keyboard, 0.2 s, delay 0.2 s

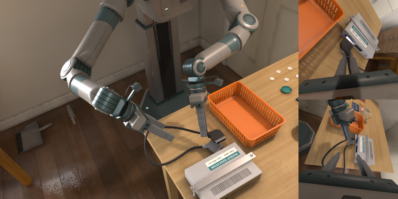R -48 749 546, 63 78 4, 40 -28 -87, 68. L 98 846 596, 7 80 -59, -26 -56 -79, 14. Camera 914, -10 72 69, 99 14 0

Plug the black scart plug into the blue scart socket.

L> f1 s1 x14
